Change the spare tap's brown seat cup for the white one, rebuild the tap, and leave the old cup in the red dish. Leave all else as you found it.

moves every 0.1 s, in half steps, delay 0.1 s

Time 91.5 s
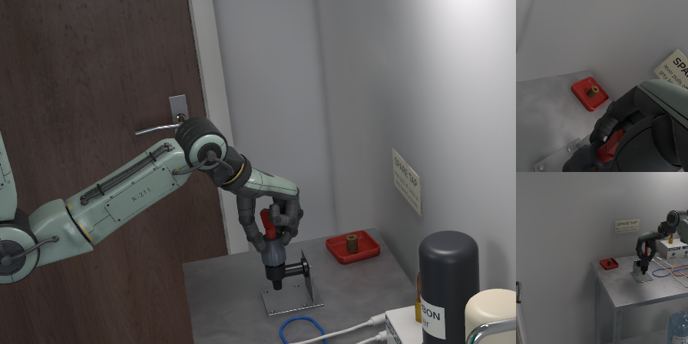C523 R485670576500600500583500556026t519533648i531578650m508578650r487551568e385634525

R499500502498560499500
R499498502498560499500
R499498502500558500500
R499500502500562500500
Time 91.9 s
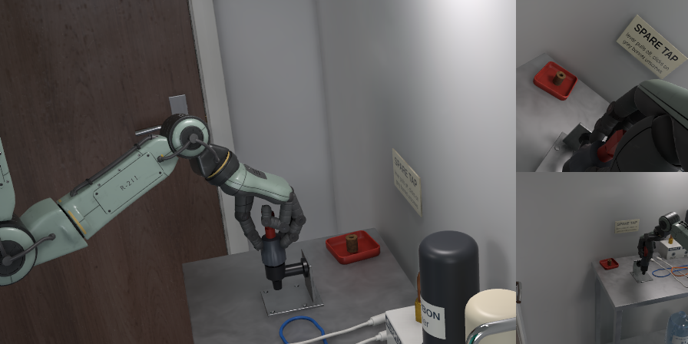C523 R485670576500600500599500514026t519533648i532578650m508578650r487551568e384634524

R499500502498566499500
R499500502497570501500
R499500502499576502500
R501500503499578502500t505518495
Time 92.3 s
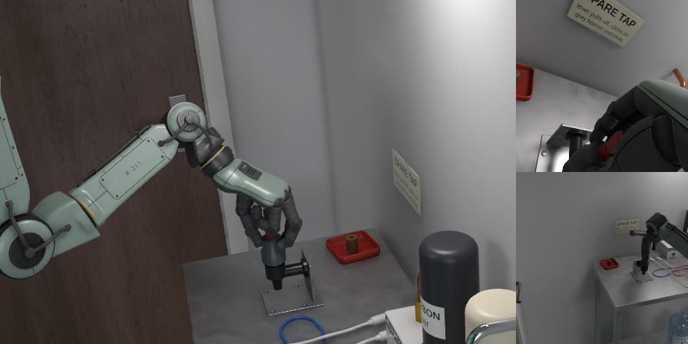C523 R485670576501600500594500466026t519533648i532578650m508578650r487551568e391634529

R501500503499572502500
R501498503499558502500
R501498503499532502500
hold
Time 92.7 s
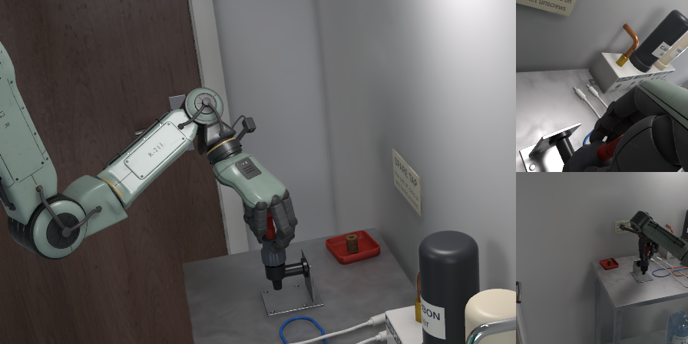C523 R485670576501600500564500423026t520533648i532578650m508578650r487551568e401632539

hold
Rt503517496i498491498m499492497
R501500503500498500500t501507499i499496499m500496499
Rt500499500i500499500m501500500
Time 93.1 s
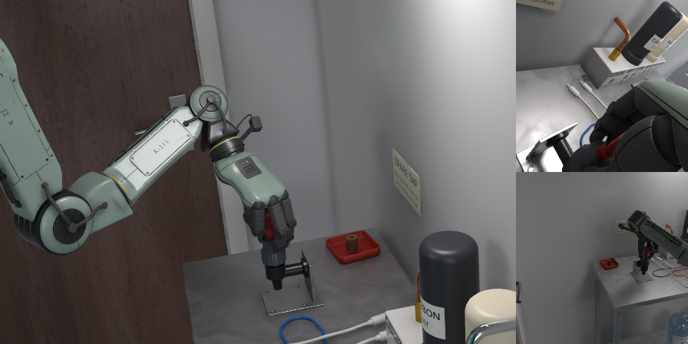C523 R485670576500600500561500421026t520533648i531578650m508578650r487551568e402632540

Ri500501500m500501500
R499500502500498500500
R499500502500494500500t501500500i500501500m500501500
R500500500500472500500t500498500i500501500m500502500
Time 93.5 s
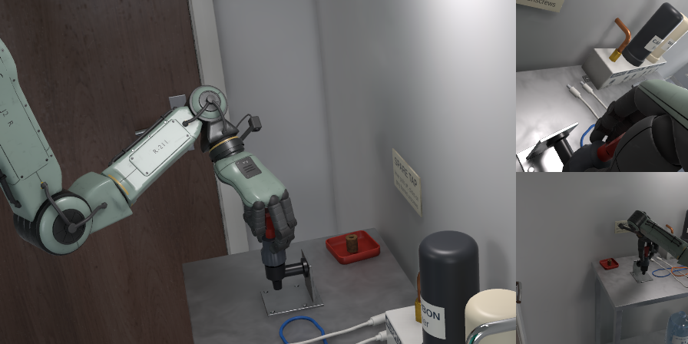C523 R485670576500600500562500421029t520531649i531580650m508580650r487551568e402632540

R500500500500448500500t500495500i500505500m501506500r500499502
R498500499500432500500i500505499m500506499r500498506
R499500497500424500500t499498500m500504499r500499506
R499500497500426500500i499501500m500501500r500499507
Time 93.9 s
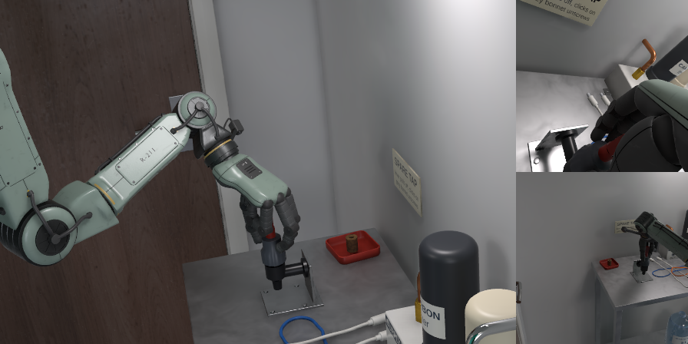C523 R485670577500600500585500447038t520527649i531584650m508585650r487550570e395633533

R500500500501430498500m500499500r500499506
R500500500501434498500
R499500497501438498500m500499500r500499503
R499500497503440499500r500500501
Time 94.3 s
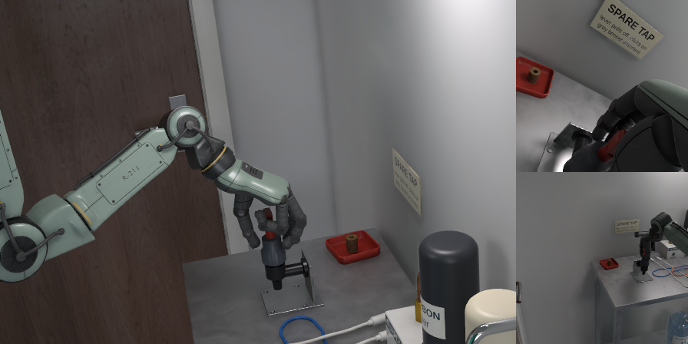C523 R485670576500600499600500498039t519527649i531586650m508586650r487549578e387634525

R501500498502442501500
R501498498500442500500
R501500498501442498500
R500500500501442498500
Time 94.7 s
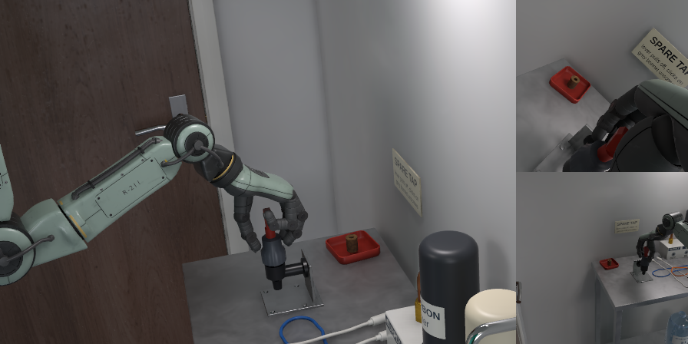C523 R485670576500600500591500542039t519527649i531585650m508585650r487549579e384634524

R500500500500440500500
R501502498499438502500
R503500499499436502500
R503500499501430503500
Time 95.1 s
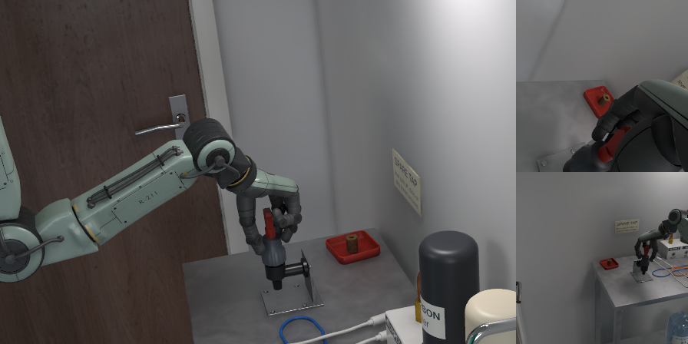C523 R485670576501600500563500578039t519527649i530585650m508585650r487549579e390634527

R501500498501424503500
R501500498500420500500
R501500498500418500500t500502500i500498500m500499500
R500500500499422502500t500505500i500495500m500495500
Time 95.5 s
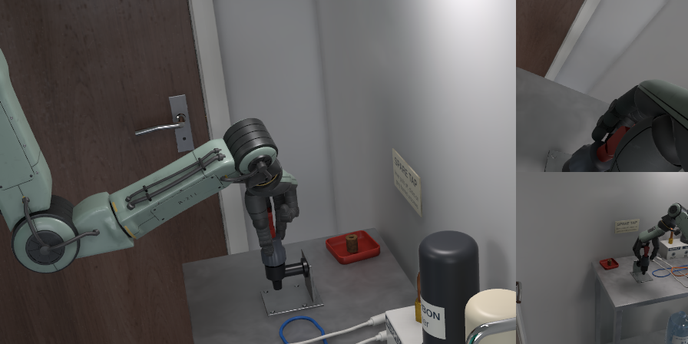C523 R485670576501600501512499599039t519527649i530585650m508585650r487549579e404632529

R502500501499436502500i500495500
R500500500499464502500t500504500i500494500m500495500
Rt500499500i500494500m500495500
Rt500501500i500498500m500499500
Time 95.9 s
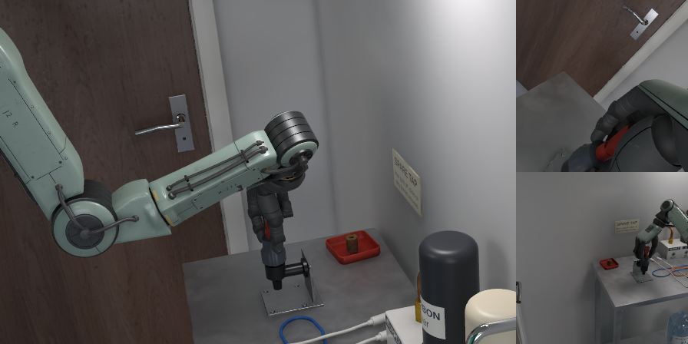C523 R486670576501600501467499594030t520531649i531581650m508580650r487549579e418629532

Rt501508499i500496499m500498499r500500499
Rt501516496i499494497m500495497r500500496
R501502498499506502500t502520495i499491497m499492497
R500500500499528502500r500500496
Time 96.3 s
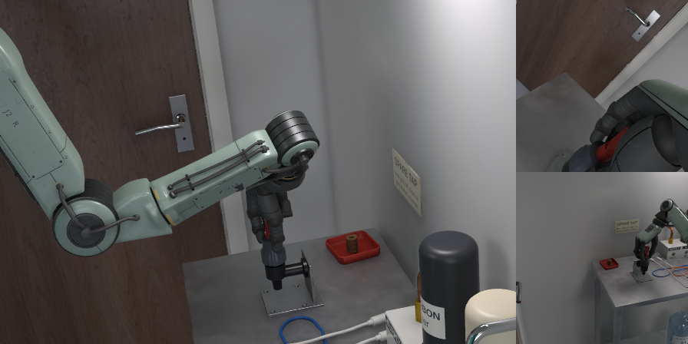C523 R486670576500600501467499594028t519533649i531579650m508579650r487549578e418629532

R497500501498554499500i499489497m500491497r500500497
R497500501498572499500t502518495r500500497
R498500499500582500500r500501497
R498500499501582498500
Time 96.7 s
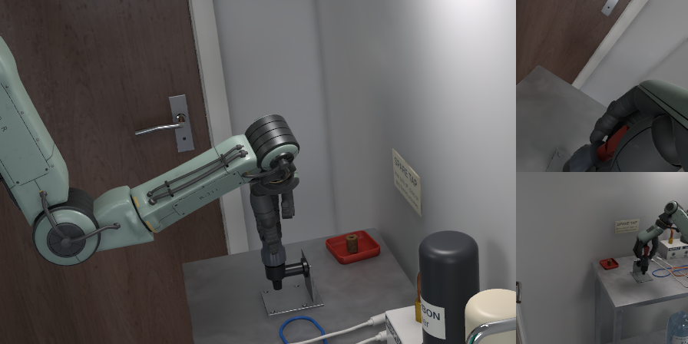C523 R485670576500600500502500600027t519533649i532579650m508579649r487549573e408632530

R497500501501578498500t503519495r500501497
R497500501501574498500
R499500502499568497500i498490498r500501497
R499500502498562499500
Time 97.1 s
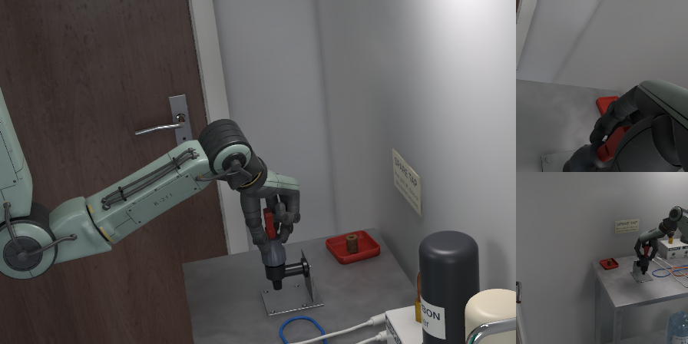C523 R485670576499600500558500582027t519533649i532579650m508579649r487550570e392634527

R499500502500560500500
R499500502501558498500
R499500502499558497500
R499500502498558499500
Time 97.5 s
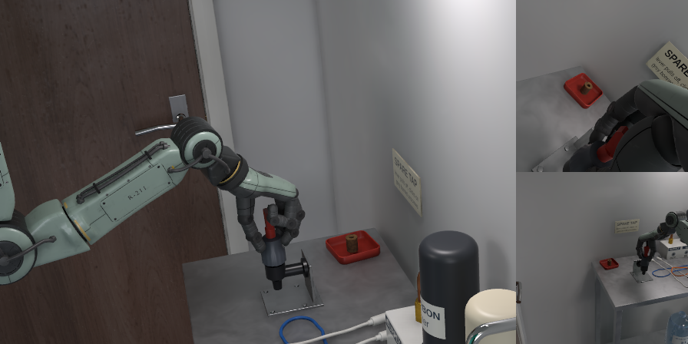C523 R485670576500600501588500548027t519533649i531579650m508579649r487551568e384634525

R499500502500558500500t504519495i498490497r500501500
R500500500500558500500
R500500500499562502500
R499500502497566501500
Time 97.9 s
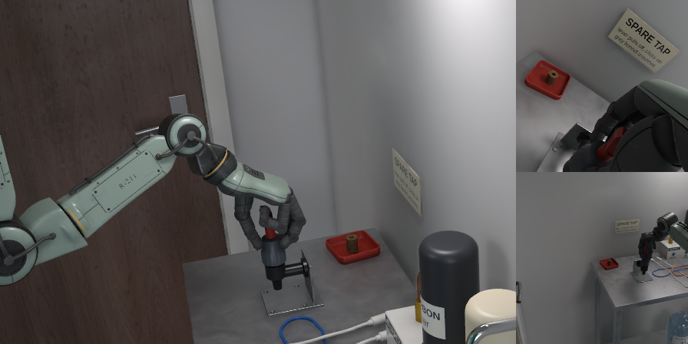C523 R485670576500600501600500505027t519533649i531579650m508579649r487551568e385634524

R499500502497568501500
R501500503500572500500
R501500503500576500500
R501500503499574502500
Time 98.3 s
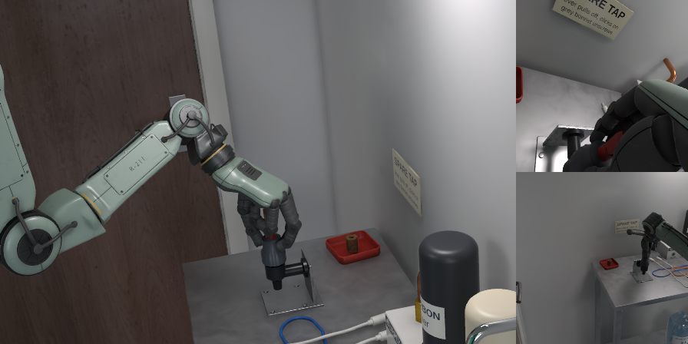C523 R485670576501600501589500455027t520533649i531579650m508579649r487552568e393634531

R502500501499562502500
R502500501499536502500
hold
R500500500499502502500
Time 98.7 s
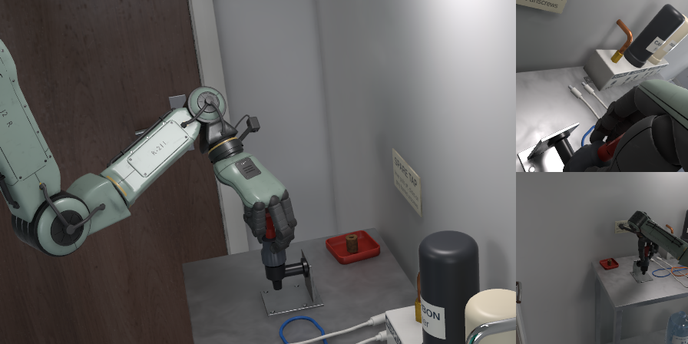C523 R485670576501600500562500421027t519533649i531579650m508579649r487552568e402632540

hold
Rt503514496i498492498m499493498
Rt501505499i499497499m500498499
Rt500499500i500501500m500501500
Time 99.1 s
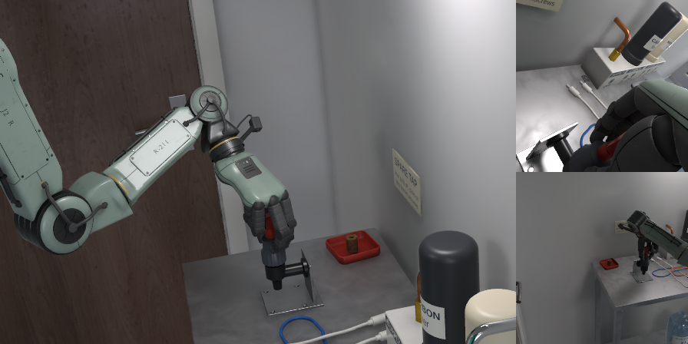C523 R485670576500600500561499421027t520533649i531579650m508579649r487552568e402632540

R500500500500498500500
Ri500501500m500501500
R500500500500498500500t500499500m500501500
R500500500500494500500t500497500i500503500m500503500
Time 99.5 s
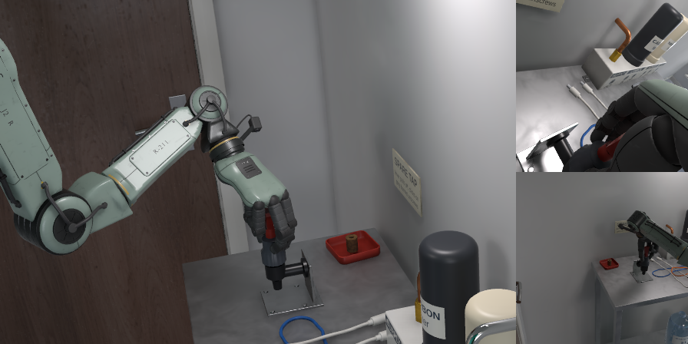C523 R485670576500600500561499421030t519531649i531581650m508581650r487552568e402632540

R500500500500472500500t500495500i500505500m500505500r500499503
R498500499500448500500t500496500i500504500m500504500r500497507
R498500499500432500500t500498500m500502500r500497508
R498500499502424501500r500499507
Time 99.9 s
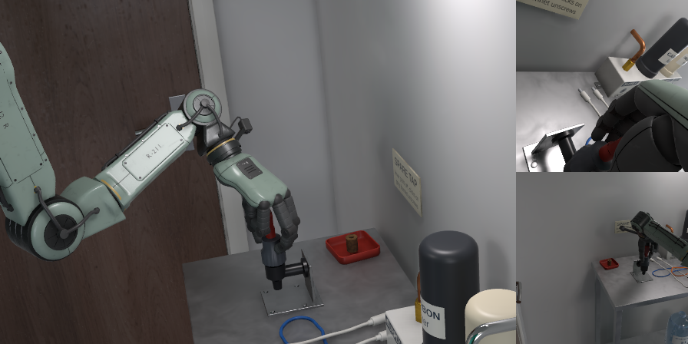C523 R485670576500600499576500436039t519527649i531585650m508585650r487550571e398633536

R499500497503426499500r500500505
R501498498501430498500i500499500
R500498500501434498500t500501500
R500500500501438498500r500500501
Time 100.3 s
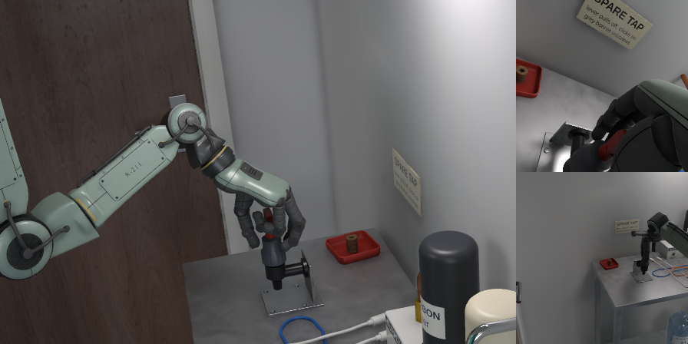C523 R485670576499600499599501485040t519526649i531586650m508586650r487549579e388634526

R501500498501440498500
R499500497501442498500
R501500498503444499500
R501500498502444501500
